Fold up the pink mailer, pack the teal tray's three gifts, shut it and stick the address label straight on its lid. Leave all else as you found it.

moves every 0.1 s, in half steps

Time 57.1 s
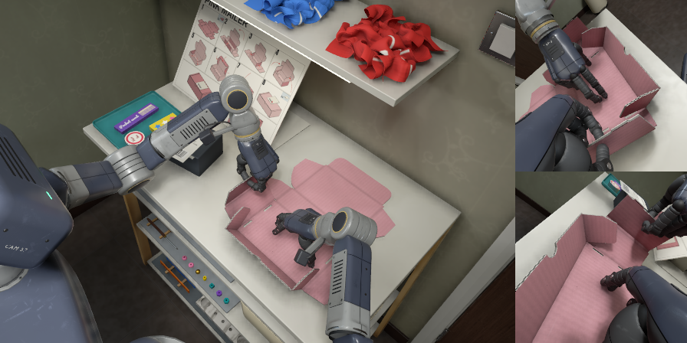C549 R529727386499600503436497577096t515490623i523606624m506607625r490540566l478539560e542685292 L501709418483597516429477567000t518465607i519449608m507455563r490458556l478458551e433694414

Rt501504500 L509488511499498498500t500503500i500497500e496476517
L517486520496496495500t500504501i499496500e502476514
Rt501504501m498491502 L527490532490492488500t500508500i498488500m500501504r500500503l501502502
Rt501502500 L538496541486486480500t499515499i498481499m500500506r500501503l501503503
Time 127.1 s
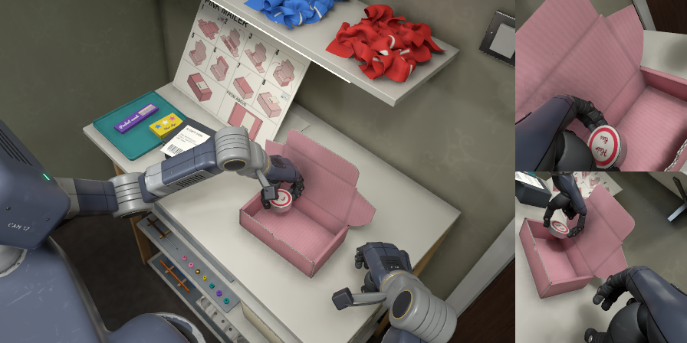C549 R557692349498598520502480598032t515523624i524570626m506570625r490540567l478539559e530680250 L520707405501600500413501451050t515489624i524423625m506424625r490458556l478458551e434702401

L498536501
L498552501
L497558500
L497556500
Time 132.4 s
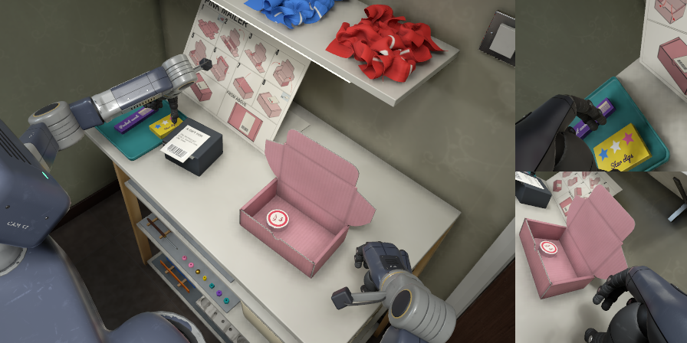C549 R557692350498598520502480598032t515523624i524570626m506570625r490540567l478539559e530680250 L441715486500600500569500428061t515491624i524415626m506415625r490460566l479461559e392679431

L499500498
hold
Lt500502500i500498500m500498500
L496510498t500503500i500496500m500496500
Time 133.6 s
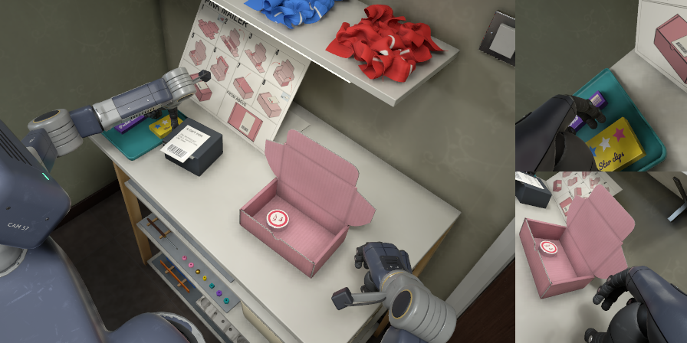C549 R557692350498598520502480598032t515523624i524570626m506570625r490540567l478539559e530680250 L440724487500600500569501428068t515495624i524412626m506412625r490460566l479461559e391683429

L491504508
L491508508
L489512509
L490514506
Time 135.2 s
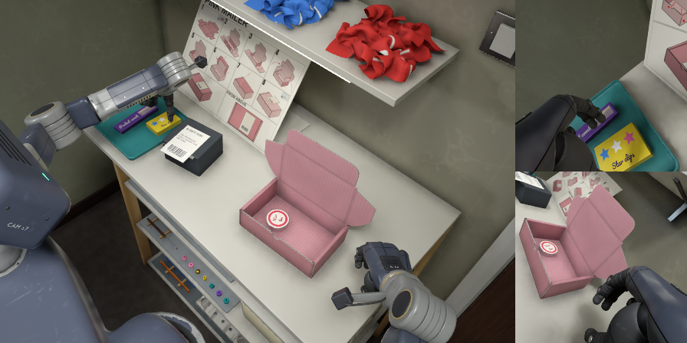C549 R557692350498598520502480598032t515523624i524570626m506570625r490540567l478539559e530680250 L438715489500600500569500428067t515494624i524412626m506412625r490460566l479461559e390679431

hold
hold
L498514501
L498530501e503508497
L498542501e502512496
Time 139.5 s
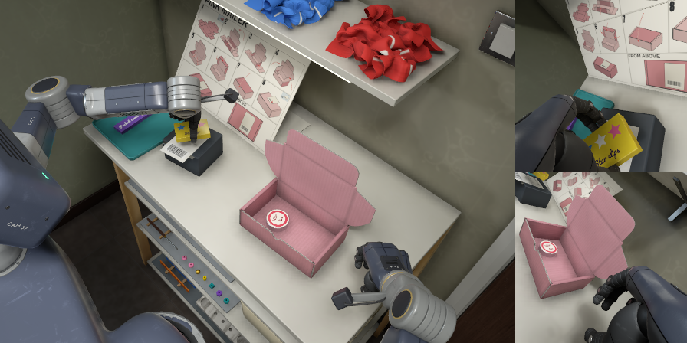C549 R557692350498598520502480598032t515523624i524570626m506570625r490540567l478539559e530680250 L466698450500600502516502401049t515487625i524422625m506422626r490457556l478459551e395662434

L572496396497550500500e541432499
L572494396499548498500e553466494
L576494401499544498500e567494490
L582498409499542498500e578500483
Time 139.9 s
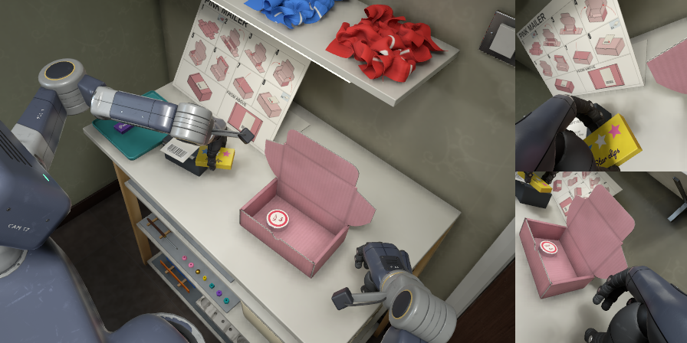C549 R557692350498598520502480598032t515523624i524570626m506570625r490540567l478539559e531680250 L483697428500600501480501402049t515487625i524422625m506422626r490457556l478459551e407653433

L590500418499536498500e581498478
L597502425499530498500e587498470
L602502429500528500500e589502463
L603504430500528500500e590504455
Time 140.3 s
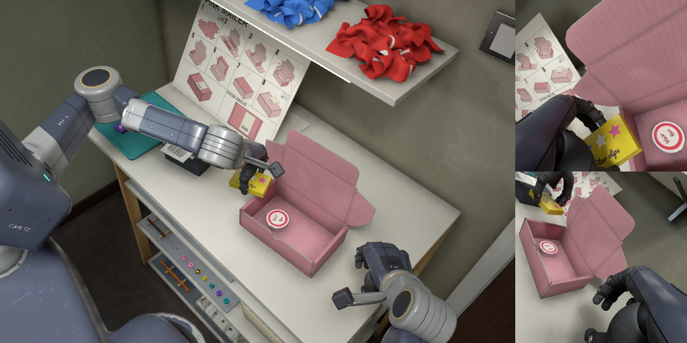C549 R557692350498598520502480598032t515523624i524570626m506570625r490540567l478539559e531680250 L505698410500600501456501410049t515487625i524422625m506422626r490457556l478459551e426653427

L603506433499526498500
L600508435500524497500
L589516445500522497500
L574524455500518497500
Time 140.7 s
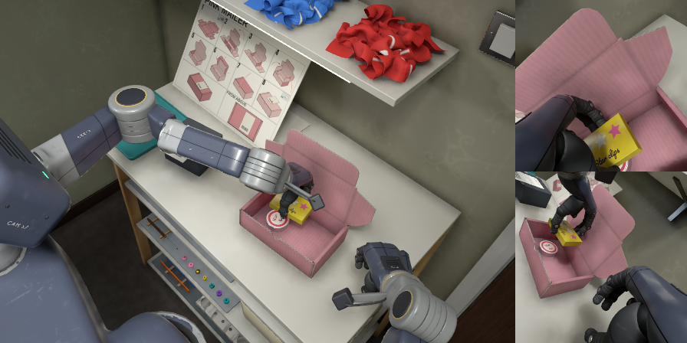C549 R557692349498598520502480598032t515523624i524570626m506570625r490540567l478539559e530680250 L528701396500600501440500420049t515487625i524422625m506422626r490457556l478459551e444655415

L546528474500512497500
L522528492
L506516500499502498500
L498504501
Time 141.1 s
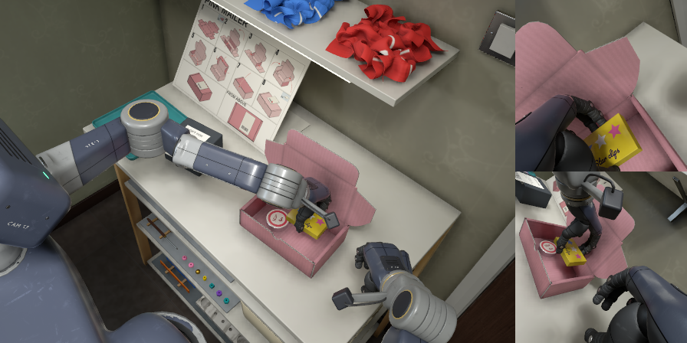C549 R557692350498598520502480598032t515523624i524570626m506570625r490540567l478539559e530679250 L535706392500600501435501424049t515487625i524422625m506422626r490457556l478459551e448658410

hold
hold
hold
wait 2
L496498501
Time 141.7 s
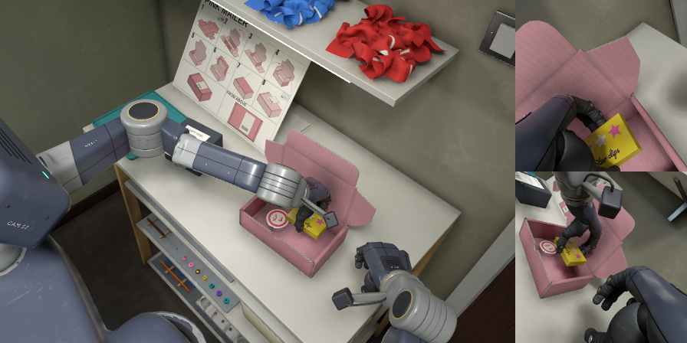C549 R557692349498598520502480598032t515523624i524570626m506570625r490540567l478539559e530679250 L535706392501600500435501424049t515487625i524422625m506422626r490457556l478459551e448658410

hold
hold
hold
L497512500
L498528501
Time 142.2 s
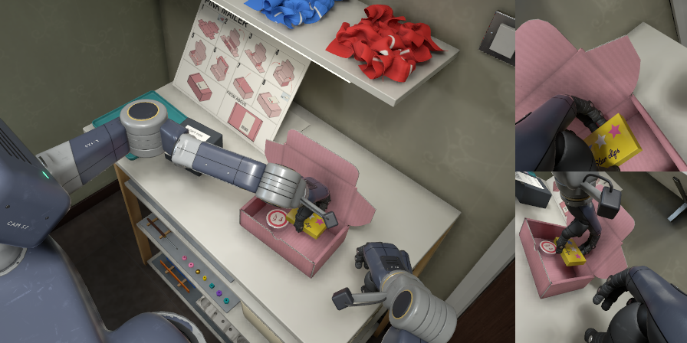C549 R557692349498598520502480598032t515523624i524570626m506570625r490540567l478539559e530679250 L535707392501600500435501424049t515487625i524422625m506422626r490457556l478459551e448659411

L500544503e500520497
L498556501e500524497
L497556500e502526496
L497552500e505526493
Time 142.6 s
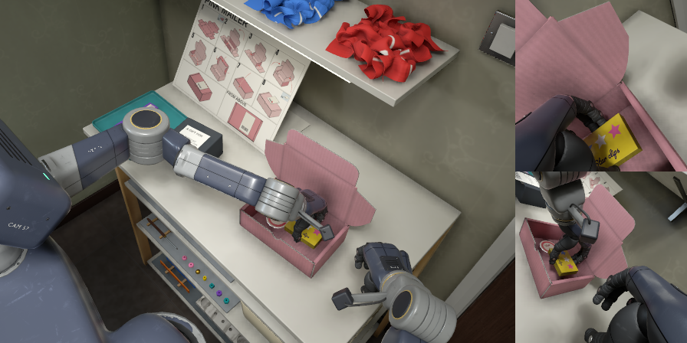C549 R557692349498598520502480598032t515523624i524570626m506570625r490540567l478539559e530680250 L535719393500600500435501424049t515487625i524422625m506422626r490457556l478459551e447664410

L498540501
L497530500
L497516500
L497510500
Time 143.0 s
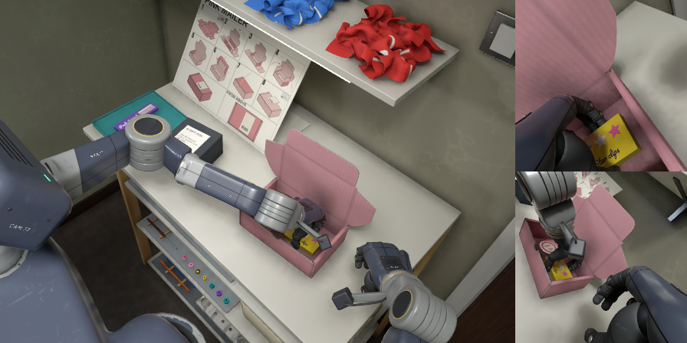C549 R557692350498598520502480598032t515523624i524570626m506570625r490540567l478539559e531680250 L535726393500600500435501424049t515487625i524422625m506422626r490457556l478459551e447668410

hold
hold
hold
L497498500t501494499i500503500m500504499
Lt500499500i500500501m500501500
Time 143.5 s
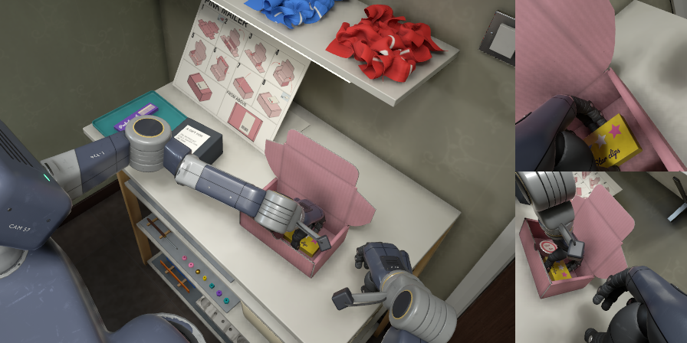C549 R557692349498598520502480598032t515523624i524570626m506570625r490540567l478539559e531680250 L535727393500600500435501424049t515487625i524422625m506422626r490457556l478459551e447668409

Lt500501500i500498500m500498500
Lt500502500i500497500m500497500
Lt500503500i500496499m500496500
Lt500504500i500496500m500494500r500501502l500501502
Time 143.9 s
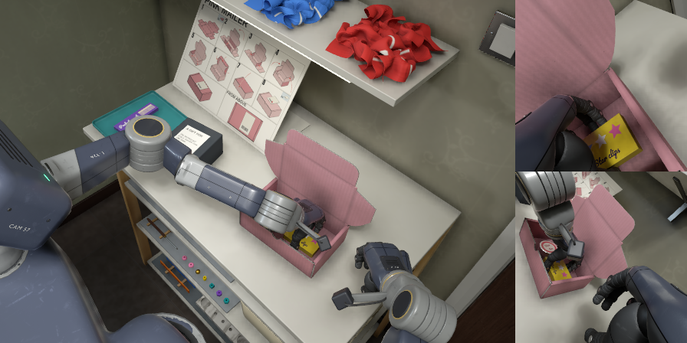C549 R557692349498598520502480598032t515523624i524570626m506570625r490540567l478539559e531680250 L535727393501600500435501424055t515490625i524418625m506419626r490457556l478459551e447668409

Lt500502500m500494500r501503503l501503503
Lm500495499r500502506l501502505
L497494500r500501504
L497486500r500500503
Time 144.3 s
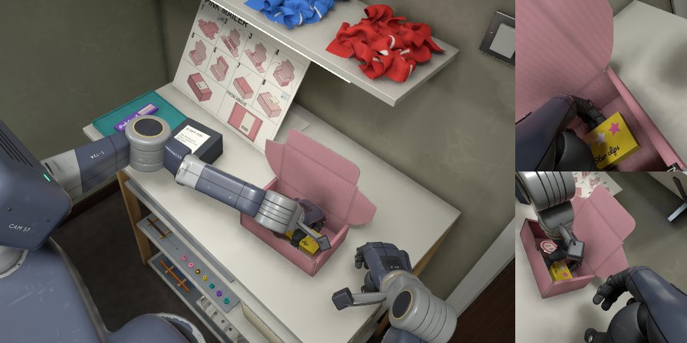C549 R557692349498598520502480598032t515523624i524570626m506570625r490540567l478539559e531680250 L535726393501600500435501424062t515492625i524416625m506413625r490460561l479461556e447668410

L497474500r500500502l500500502
L497460500r500500502
L497448500m500502501r500500502l500500502e506470500
L497440500r500500502
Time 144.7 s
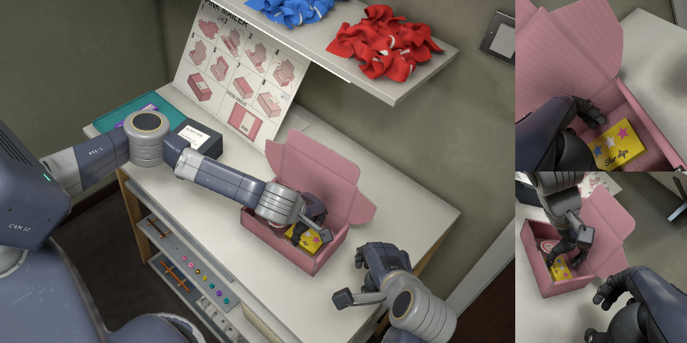C549 R557692350498598520502480598032t515523624i524570626m506570625r490540567l478539559e530680250 L535718393501600500435501424062t515492625i524416625m506413625r490460564l478461558e447664410

L489428499500498500500m500502500r500500502l501500502
L476410500500496500500r500500502
L452420515500490500500e480460525
L420452542500480500500e455476543
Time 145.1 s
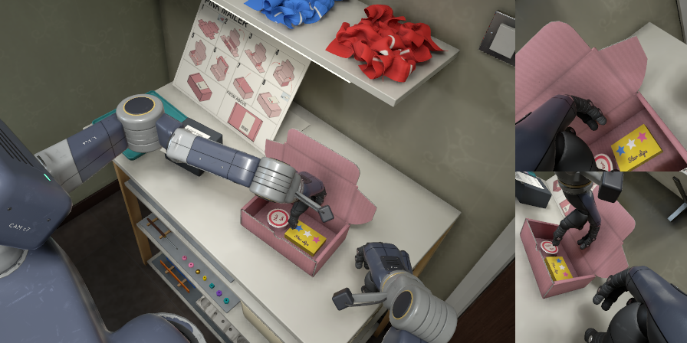C549 R557692349498598520502480598032t515523624i524570626m506570625r490540567l478539559e530680250 L530701394501600501438501422061t515492625i524416625m506415625r490460566l479461560e445656414

L399480563500474500500e436492555
L392492571500472500500e422500556
L391494572500470500500e419500550
L391494572500470503500e419502543
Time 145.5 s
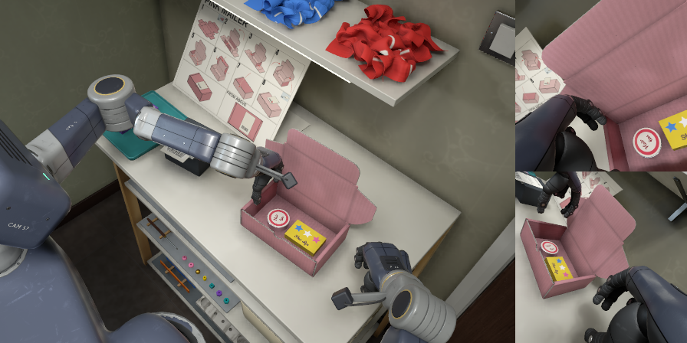C549 R557692350498598520502480598032t515523624i524570626m506570625r490540567l478539559e530680250 L507698409501600501456502410061t515492625i524416625m506415625r490460566l479461560e428655426

L391494575500470503500e412502539
L392496577498468501500e410504533
L397498583500464500500e410486524
L402500589500458500500e412472517
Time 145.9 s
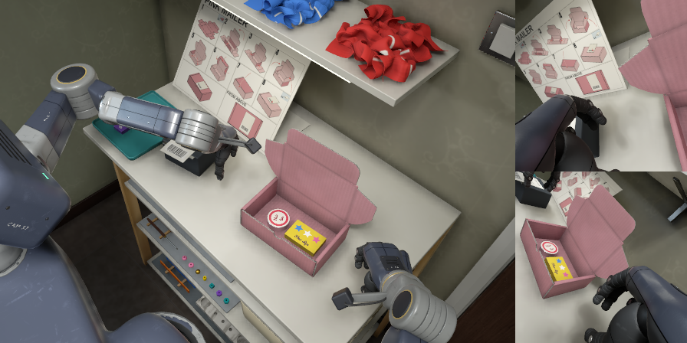C549 R557692350498598520502480598032t515523624i524570626m506570625r490540567l478539559e530680250 L484697426501600501479501402061t515492625i524416625m506415625r490460566l479461560e407654433

L406500591500454503500e421462509
L409500591500454503500e429466503
L409500594500454500500e429484500
L409502594500454500500e438498498
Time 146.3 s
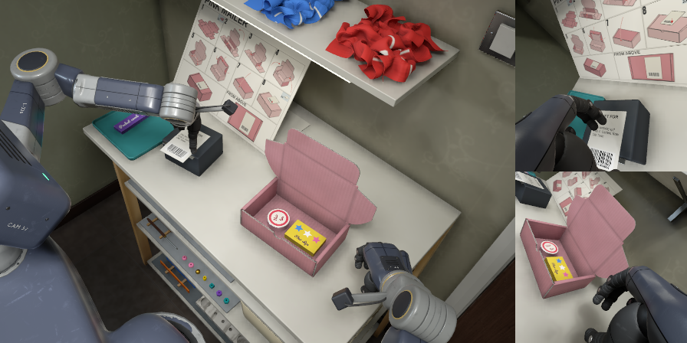C549 R557692349498598520502480598032t515523624i524570626m506570625r490540567l478539559e530680250 L464697447500600501515501401061t515492625i524416625m506415625r490460566l479461560e390648434

L409502594501454502500e446500496
L411500592501454502500e454502495
L411498592500454500500e461502494
L409500591500454500500e466504495
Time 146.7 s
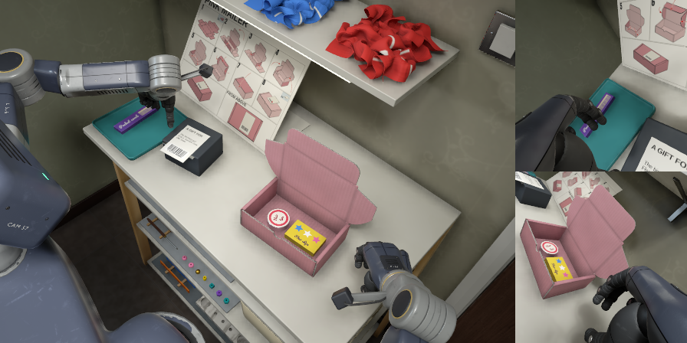C549 R557692350498598520502480598032t515523624i524570626m506570625r490540567l478539559e530680250 L443697468500600500549500413061t515492625i524416625m506415625r490460566l479461560e379648433

L409502591501454502500e475504495
L411504589501456502500e487504498
L423526579500464500500e494514500
L440558559502476499500
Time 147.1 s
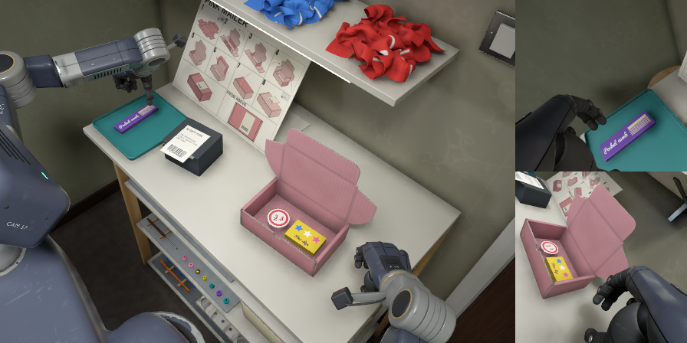C549 R557692350498598520502480598032t515523624i524570626m506570625r490540567l478539559e530680250 L424700487500600500574500433061t515492625i524416625m506415625r490460566l479461560e375650432

L459576538503488500500
L477572519
L488548508
L496520501
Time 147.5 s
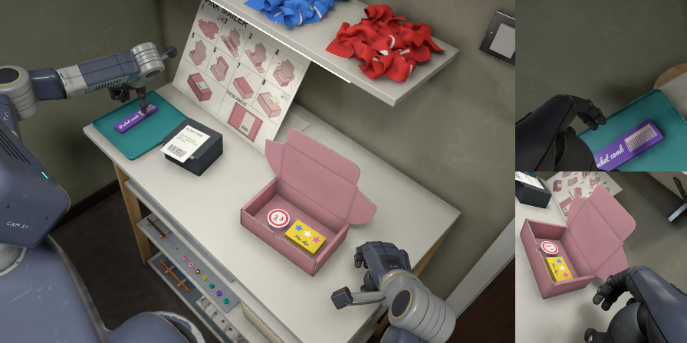C549 R556692350498598520502480598032t515523624i524570626m506570625r490540567l478539559e530680250 L418715493499600500578501437061t515492625i524416625m506415625r490460566l479461560e374658432

hold
hold
hold
hold
L502498499
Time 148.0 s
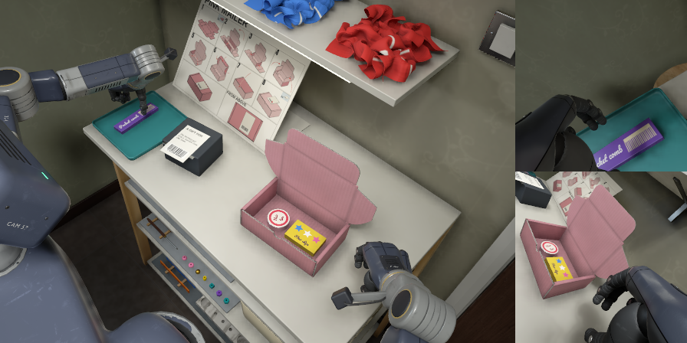C549 R557692350498598520502480598032t515523624i524570626m506570625r490540567l478539559e530680250 L418715493499600501578501437061t515492625i524416625m506415625r490460566l479461560e374658432

hold
L500498497
hold
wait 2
L497514500t500495500i500505500m500505500e503502500
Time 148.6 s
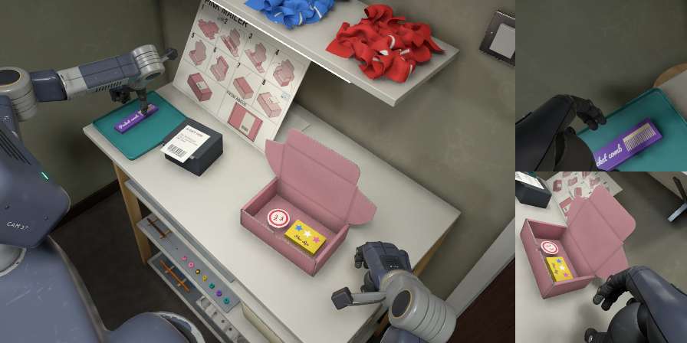C549 R557692350498598520502480598032t515523624i524570626m506570625r490540567l478539559e530680250 L418715493499600501578501437061t515492625i524416625m506415625r490460566l479461560e374658432

L496532501e507512502
L497542500i500505500m500505500e506520500
L499542498t500499500i500501500m500501500e504524499
L499532498t500494500i499503500m500503500r500500499l500500499e506514500
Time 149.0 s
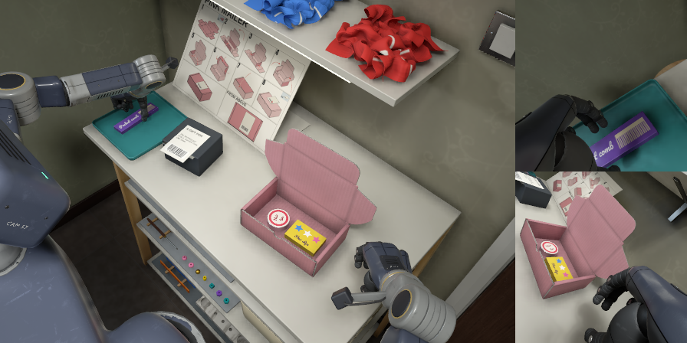C549 R557692350498598520502480598032t515523624i524570626m506570625r490540567l478539559e530680250 L418724494499600501577501437051t515487625i524421626m506420625r490460566l479461560e374662432

L499522498t500499500i500501500m500501500r500500499l500499500e506510500
L499508498t500495500i500503500m500503500l500500499
Lt500501500i500499500m500499500r500500501l500500501
Lm500499500
Lt499502500
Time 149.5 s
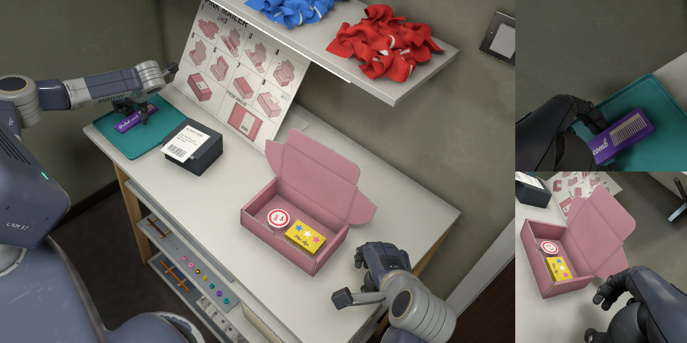C549 R557692350498598520502480598032t515523624i524570626m506570625r490540567l478539559e530680250 L418727493500600501578501437048t515484625i524422626m506421625r490460566l479461560e375663432

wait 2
Lt500495500i500505500m500505500l500500499
hold
Lt500495500i500505500m500505500
Lt500495500i500505500m500505500
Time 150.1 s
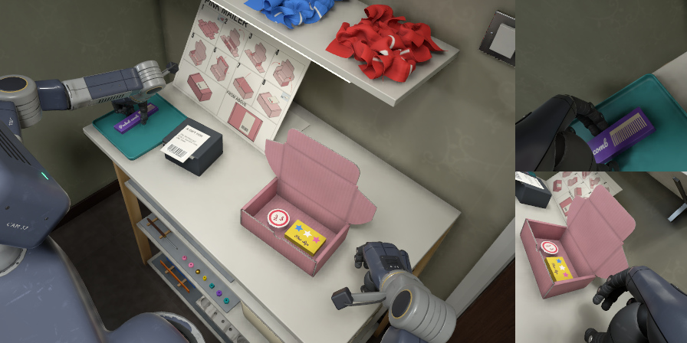C549 R557692350498598520502480598032t515523624i524570626m506570625r490540567l478539559e530680250 L418727493500600501577501437040t515481625i524426626m506426625r490460566l478461559e375663432

Lt500495500i500505500m500505500
Lt500495500i500506500m500505500
Lt500498500i500506500m500505500
Lt500497499i500502499m500501500
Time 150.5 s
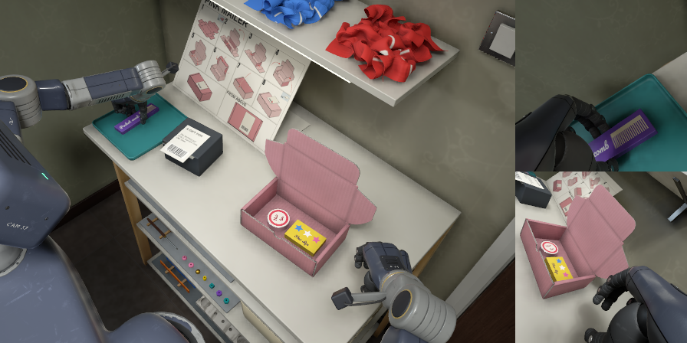C549 R557692350498598520502480598032t515523624i524570626m506570625r490540567l478539559e530680250 L418726493499600501578501437032t515479625i524431626m506431625r490460566l478461559e375663432

Lt500492498i500502499m500501499r500500498l501500499
Lt501487497i499504498m500503498r500500497l501500497
Lt501487497i499505499m500504498r500500497
Lt501488498i499506499m500505499r500500497l501500497
L499496498r500500497
